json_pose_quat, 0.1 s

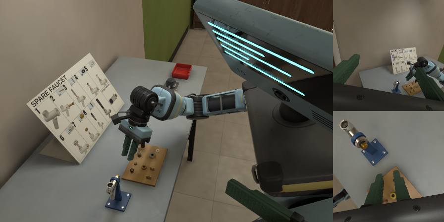R 518 -111 123, 24 39 -89, 81 -58 -4, 21. L 284 326 538, 80 -60 -7, -60 -79 -14, 110. Base. Camera 309 472 795, 10 -78 -62, -99 -14 1
{"right": {"position": [0.518, -0.111, 0.123], "rotation": [0.123, -0.866, -0.441, -0.201], "gripper": 0.021}, "left": {"position": [0.284, 0.326, 0.538], "rotation": [0.168, 0.675, -0.280, 0.661], "gripper": 0.110}, "base": [0.000, 0.000, 0.000]}

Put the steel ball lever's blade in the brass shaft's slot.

{"right": {"position": [0.512, -0.149, 0.113], "rotation": [0.074, -0.930, -0.297, -0.204]}, "left": {"position": [0.284, 0.326, 0.537]}}
